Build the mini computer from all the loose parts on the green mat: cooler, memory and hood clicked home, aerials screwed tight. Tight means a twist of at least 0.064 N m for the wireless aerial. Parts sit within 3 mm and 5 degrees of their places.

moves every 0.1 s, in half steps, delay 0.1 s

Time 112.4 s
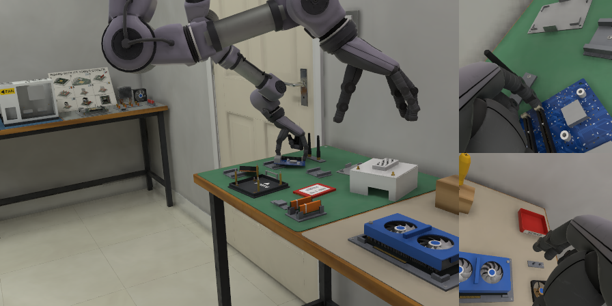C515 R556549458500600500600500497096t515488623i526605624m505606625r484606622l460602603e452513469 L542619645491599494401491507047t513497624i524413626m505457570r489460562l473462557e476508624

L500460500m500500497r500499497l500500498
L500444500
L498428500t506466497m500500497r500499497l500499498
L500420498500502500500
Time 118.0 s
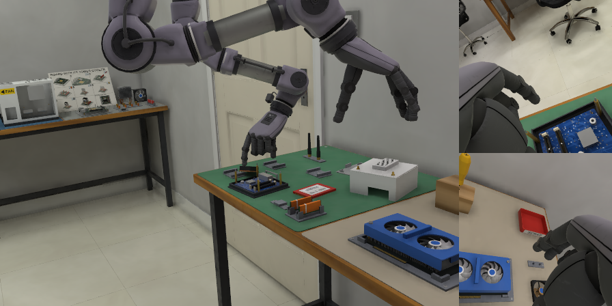C515 R556549458500600500600500497096t515488623i526605624m505606625r484606622l460602603e452513469 L511600581493599510577499563060t515505624i525403626m505457573r489460565l473462558e468514580

L502500500m500500501
B499500499
B495499493
B488498480
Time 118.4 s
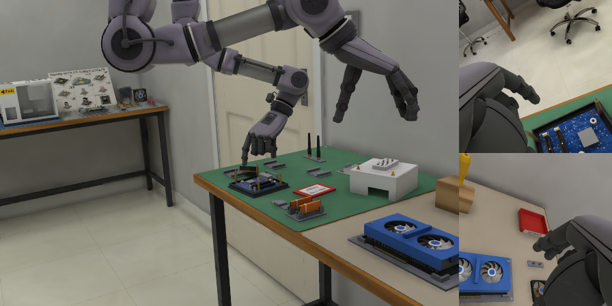C515 R556548458500600500600500497096t515488623i526605624m505606625r484606622l460602603e452513469 L512600581493599511578499563060t515505624i525403626m505457574r489460566l473462559e469514580

B480496465
B472495451
B467495442
B461495432
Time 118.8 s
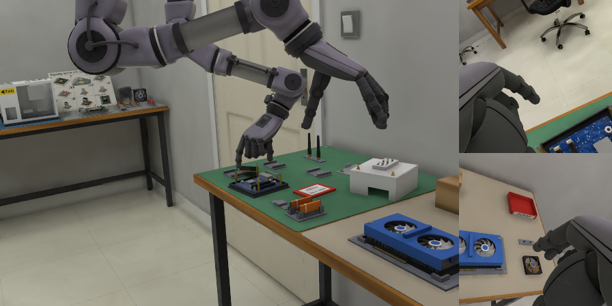C515 R540548448500600500599500487096t515488623i526605624m505606625r484606622l460602603e438513469 L508600574493599511583499556060t515505624i525403626m505457574r489460566l473462559e465514578

B458494428
B458494427
B459494428
B462495433
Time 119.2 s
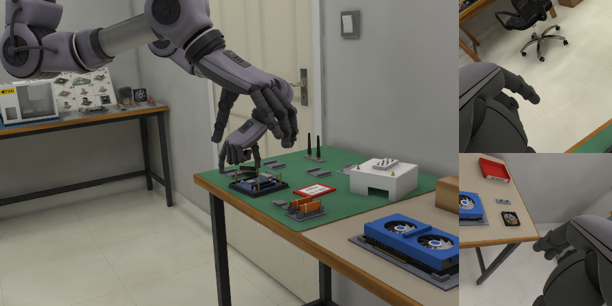C515 R497548430500600500593500464096t515488623i526605624m505606625r484606622l460602603e407513473 L495600560496599512594499534060t515505624i525403626m505457574r489460566l473462559e456514574

B466495441
B472496451
B478497462
B487498477
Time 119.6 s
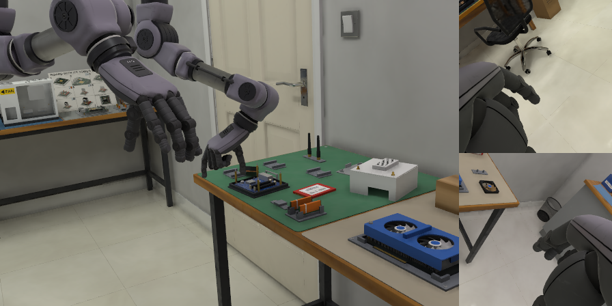C515 R464549424500600500586500449096t515488623i526605624m505606625r484606622l460602603e381513482 L484600553498599513598499518060t515505624i525403626m505457574r489460566l473462559e448514573

hold
hold
hold
hold
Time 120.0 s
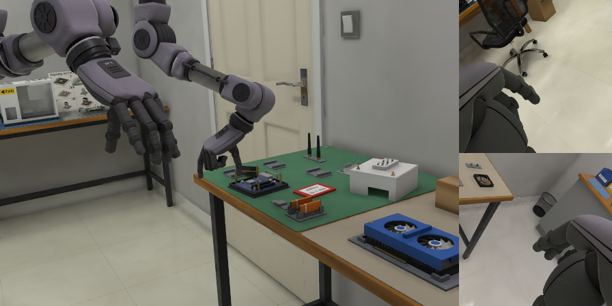C515 R460548423500600500585500447096t515488623i526605624m505606625r484606622l460602603e376513485 L483600552499599513599499515060t515505624i525403626m505457574r489460566l473462559e446514573

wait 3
Li500499500m500500501
Lt500502500i500497500m500498513
Lt500505500i501494500m500484536
Lt500507499i501493499m500453547
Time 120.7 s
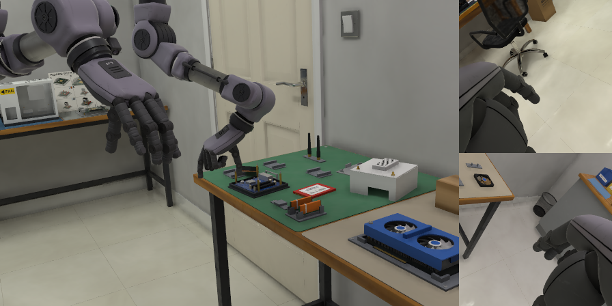C515 R459549423500600500585500447096t515488623i526605624m505606625r484606622l460602603e376513485 L483600552499599513599499516061t515505624i525402626m505457578r489460566l473462559e446514573

Li501495499m500448536
Lm500457514
Lm500475502
hold
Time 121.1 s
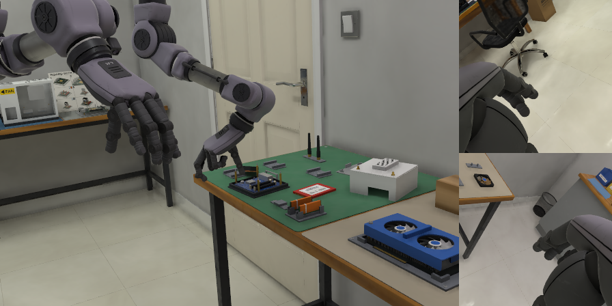C515 R459549423500600500585500447096t515488623i526605624m505606625r484606622l460602603e376513485 L483600552499599513599499515096t515512623i526395624m505406626r489460566l473462559e446514573

Lm500494500
Lt500495501i500501500m500501499
L501500502500492500500t500491501i500504501m500506500
L501500506499480498500t500489501i499507501m500509500
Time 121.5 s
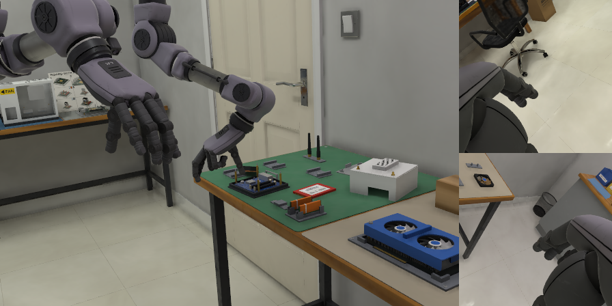C515 R459549423500600500585500447096t515488623i526605624m505606625r484606622l460602603e376513485 L483600552499599513599499516096t515511623i526395625m505394625r489460566l473462559e446514573

L504500511498464497500t500489500i499510500m500511500
L504500516499450494500t500489500i499511500m500511500
L505500520498436492500t500494500i499510500m500511500
L505500525496424493500t500494500i499505500m500506500
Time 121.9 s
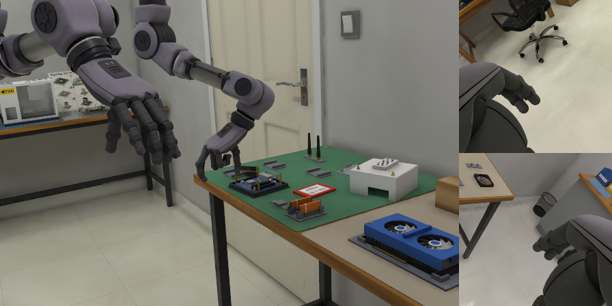C515 R459548423500600500585500447096t515488623i526605624m505606625r484606622l460602603e376513485 L484600554498599512592497539075t515497624i525407625m505407625r489460566l473462559e445514581

L506500527496418493500t500495500i500505500m500505500
L508500526496418493500t500496500i500505500m500504500
L506500522496420493500i500501500m500501500
L507500524497418495500t501489499i500505500m500505499r500500499l500500499
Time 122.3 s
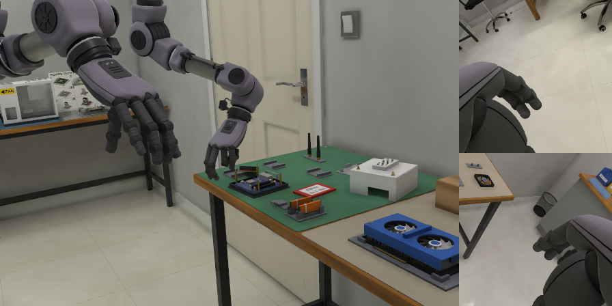C515 R459549424500600500585500447096t515488623i526605624m505606625r484606622l460602603e376513485 L485600558498599510562494578063t515491624i524413625m505414625r489460566l473462559e439512599

L507500524497420495500t500499500i500501500m500501500r500500501l500500501
L508500526497418495500t500502500i500502500r500500501l500500501
L508500530497418495500l500500501
L509500536498420497500
